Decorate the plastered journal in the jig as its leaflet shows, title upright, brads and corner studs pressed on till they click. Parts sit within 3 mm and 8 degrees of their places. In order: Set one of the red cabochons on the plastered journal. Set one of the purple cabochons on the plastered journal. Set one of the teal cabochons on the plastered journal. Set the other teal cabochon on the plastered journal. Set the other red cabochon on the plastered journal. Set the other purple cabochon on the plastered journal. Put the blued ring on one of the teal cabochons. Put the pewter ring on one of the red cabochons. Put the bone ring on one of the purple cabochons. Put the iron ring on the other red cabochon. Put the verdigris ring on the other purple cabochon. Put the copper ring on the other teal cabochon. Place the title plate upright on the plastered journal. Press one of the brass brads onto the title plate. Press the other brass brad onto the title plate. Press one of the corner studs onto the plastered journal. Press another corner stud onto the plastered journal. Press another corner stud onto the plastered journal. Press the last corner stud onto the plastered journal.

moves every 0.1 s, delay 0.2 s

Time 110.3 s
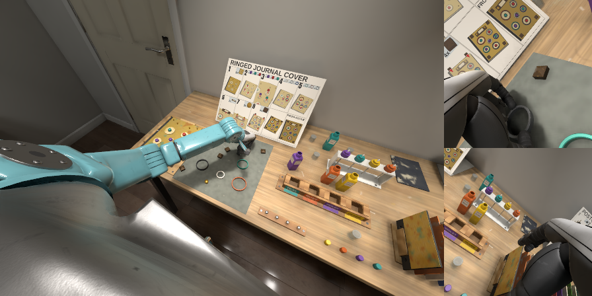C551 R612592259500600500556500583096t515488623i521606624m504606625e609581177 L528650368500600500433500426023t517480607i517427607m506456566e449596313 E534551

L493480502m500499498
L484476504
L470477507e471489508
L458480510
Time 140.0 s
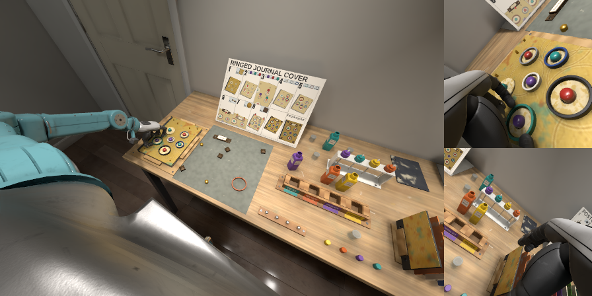C551 R612592259500600500556500583096t515488623i521606624m504606625e609581177 L426645377500600500439500420031t516484608i516421609m507456564e388557303 E534551

L500499500m500501507
Lm500500506
L500499500
hold
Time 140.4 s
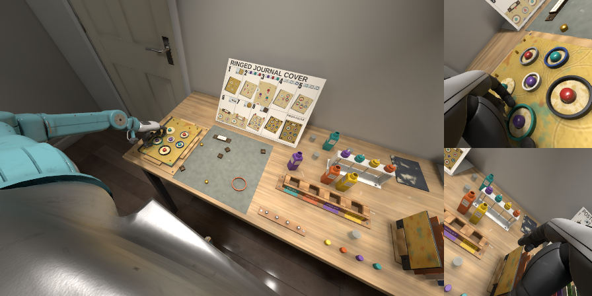C551 R612592259500600500556500583096t515488623i521606624m504606625e609581177 L426644377500600500440500420034t516487609i515419610m506457571e388557303 E534551

hold
hold
L500496500
L499491500
L500484500m500500501
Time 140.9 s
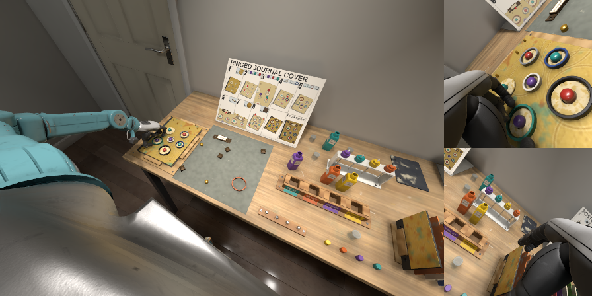C551 R612592259500600500556500583096t515488623i521606624m504606625e609581177 L426644377500600500440500420034t515487609i515419610m506456574e388556303 E534551

L501480500
L501480500
L500483500
L499490500
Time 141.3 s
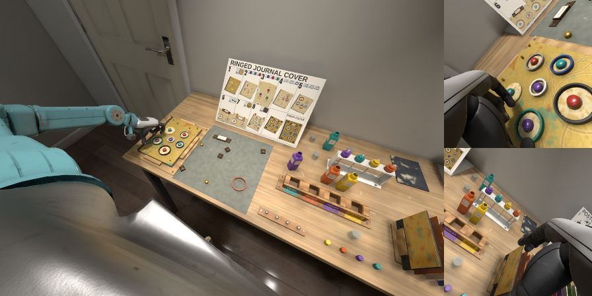C551 R612592259500600500556500583096t515488623i521606624m504606625e609581177 L427637377500600500439500420034t515487609i515419610m506457574e387551303 E534551

hold
L500500500
hold
hold
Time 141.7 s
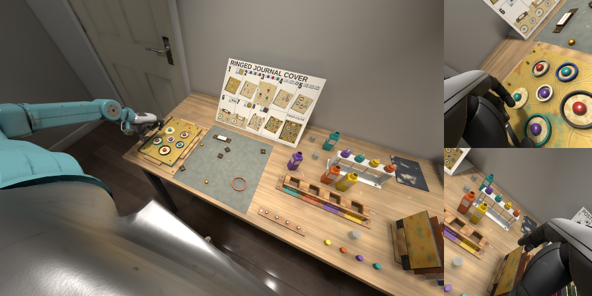C551 R612592259500600500556500583096t515488623i521606624m504606625e609581177 L426634377500600500440500420034t515487609i515419610m506456575e386551301 E534551

Lt500500501i500499502
Lt501504507i501494508m499499511
Lt503512513i502484514m498490532
Lt498520512i506478510m499461546
Lt498519507i506487505m501441536
Lt499512501i506496501m502457517
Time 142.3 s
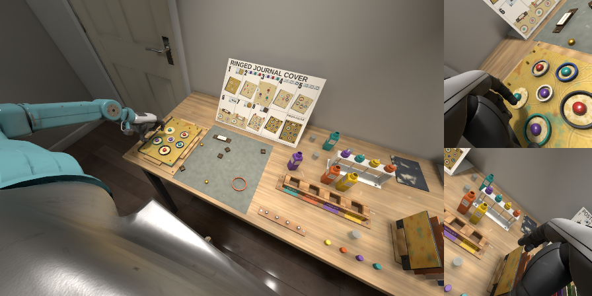C551 R612592259500600500556500583096t515488623i521606624m504606625e609581177 L426634377500600500439500420061t517499622i518401624m505445609e386551301 E534551

Li503498500m502476501
Lt500503499m500489499
hold
Lm500496500
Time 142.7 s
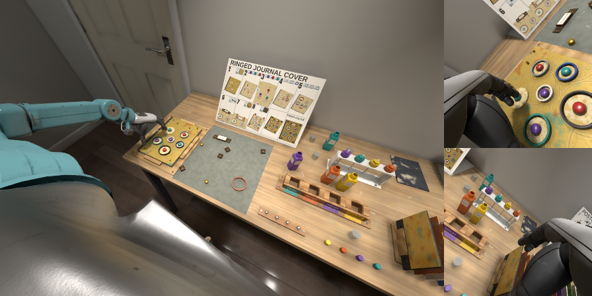C551 R612592259500600500556500583096t515488623i521606624m504606625e609581177 L426634377500600500439500420096t516511623i523395624m506397625e386551301 E534551

hold
hold
L507495496t500488502i501509501m500506500
L515491491t500483502i501515501m500512500e496505491
L527490484t500484501i500514500m500513500e496513487
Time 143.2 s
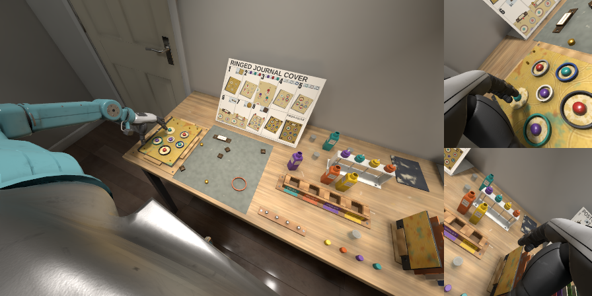C551 R612592259500600500556500583096t515488623i521606624m504606625e609581177 L427633376500600500439500420096t515510623i523397625m506395625e385551301 E534551

L537492479t500494500i500510500m500513500e498512491
L544493476t500496500m500505500e500507497
L547496474m500505500
L548497474t500494500m500501500
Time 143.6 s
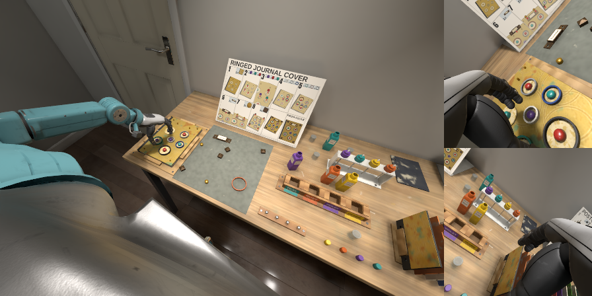C551 R612592259500600500556500583096t515488623i521606624m504606625e609581177 L441630368499600500440500420069t515495624i524413625m506411625e384555297 E534551

L548498474t500499500m500502500
L548499473t500497500i500502500m500502500e510513511
L547500473t500501500i499500500e514527507
R500500500 L547501473i500499500
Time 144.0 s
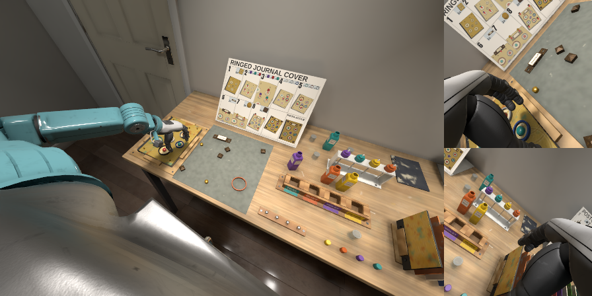C551 R612592259500600500556500583096t515488623i521606624m504606625e609581177 L461629357499600500440500420063t515492625i524414625m506413625e387558301 E534551

L548502473i500499500
L549503474
L549503474
L548504473
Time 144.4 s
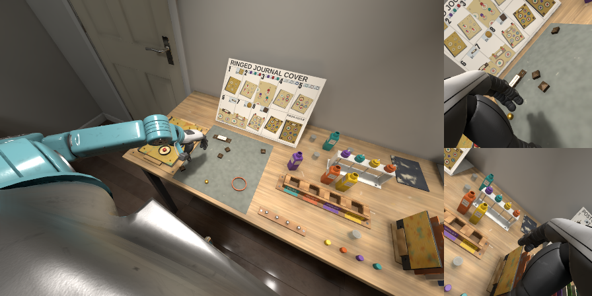C551 R612592259500600500556500583096t515488623i521606624m504606625e609581177 L481629346499600500440500420064t515492625i524414625m506414625e397577302 E534551

L547505473
L547507473
L547510474
L543513475
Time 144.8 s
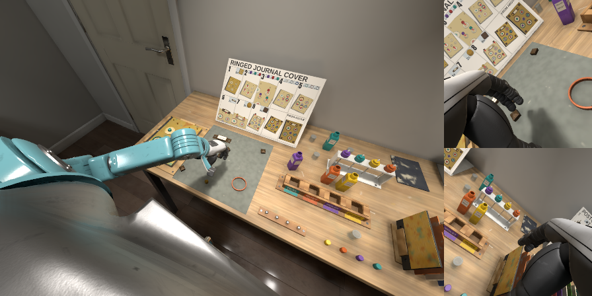C551 R612592259500600500556500583096t515488623i521606624m504606625e609581177 L501632334500600500440500420064t515492625i524414625m506414625e415594300 E534551

L538515478
L526516485
L515515492
L506510496
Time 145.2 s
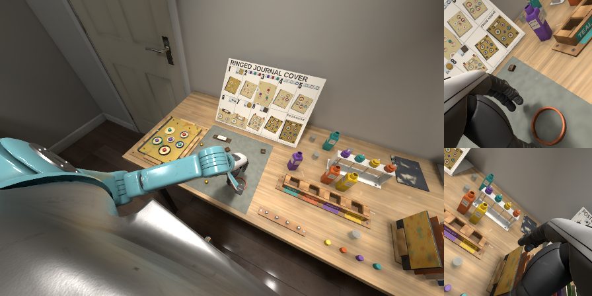C551 R611592257500600500555500583096t515488623i521606624m504606625e610580175 L515637322499600500441500419064t515492625i524414625m506414625e429603291 E534551

hold
hold
hold
L499505500
L498510499
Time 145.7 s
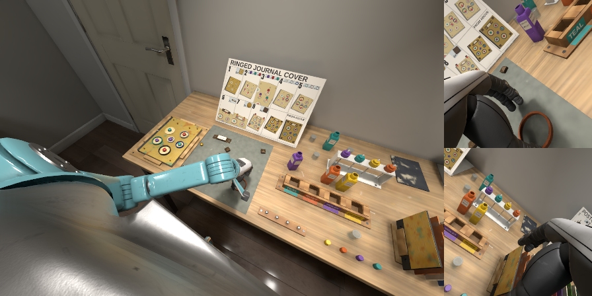C551 R612592259500600500556500583096t515488623i521606624m504606625e609581177 L518640325500600500440500420064t515492625i524414625m506414625e431605295 E534551

L499512499
L499512500
L500511500
L500509500
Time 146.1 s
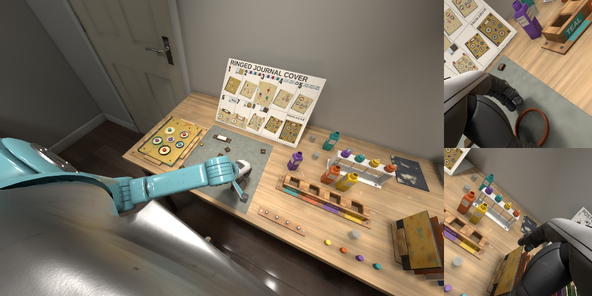C551 R612592259500600500556500583096t515488623i521606624m504606625e609581177 L517644324500600500440500420064t515492625i524414625m506414625e430605293 E534551

L500505500
hold
Lt500498500i500502500m500503501
Lt500495500i500505500m500505501
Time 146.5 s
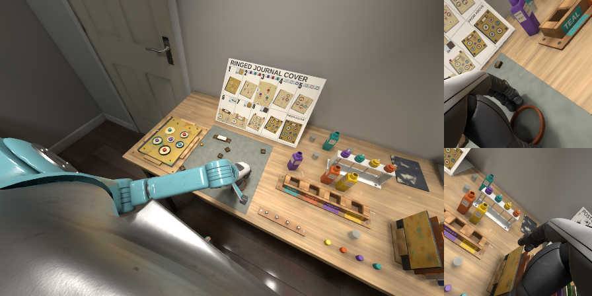C551 R612592259500600500556500583096t515488623i521606624m504606625e609581177 L517646325500600500440500420064t515493624i524414625m506415625e430605293 E534551

L499503499m500505500
Lt500495500i500505500m500505500
Lt500495500i500505500m500505500
Li500505500m500505500
Lt501500500i500500499m500505500
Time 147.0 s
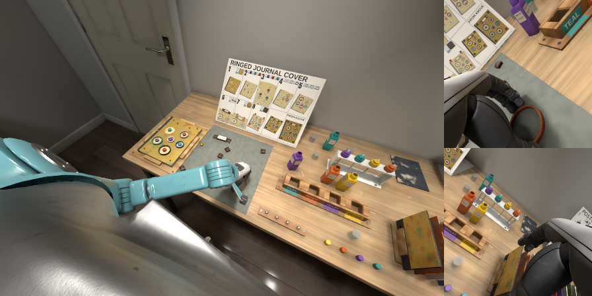C551 R612592259500600500556500583096t515488623i521606624m504606625e609581177 L517646325500600500440500420055t515489624i524420626m506419625e430605293 E534551

Li500501500m501500500
Lt500496500i500502500m500501500
hold
Lt500495500
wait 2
L499497499
L498491500
L495482505m500502500
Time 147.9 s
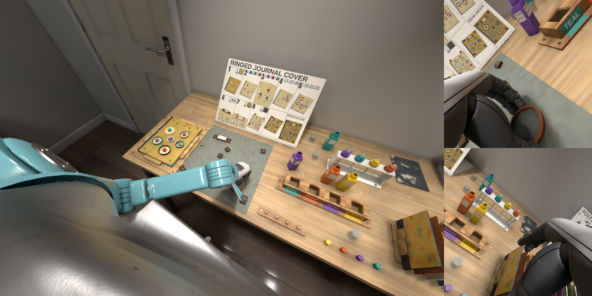C551 R612592259500600500556500583096t515488623i521606624m504606625e609581177 L517646324500600500440500420054t515489624i524421625m506420625e430605293 E534551

L489478511i500503500e489490513
L478478520e478484517
L468481528
L462485533
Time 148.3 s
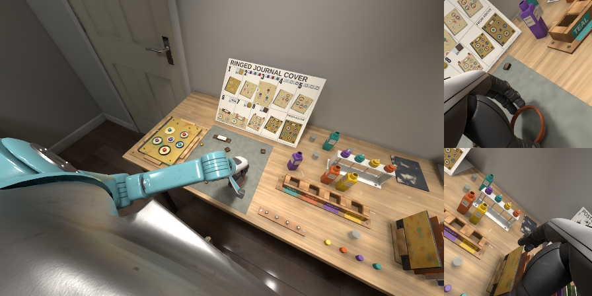C551 R611592257500600500555500583096t515488623i521606624m504606625e610580175 L511637325500600500441500419053t515489624i524421626m506420626e425601292 E534551

L461488534
L460491535
L460492536
L459494536
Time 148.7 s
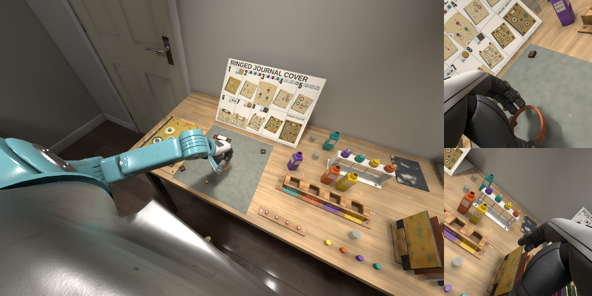C551 R612592259500600500556500583096t515488623i521606624m504606625e609581177 L496633343500600500440500420053t515489624i524421626m506420626e411590302 E534551

L459496535
L459497535
L460497536
L459498536
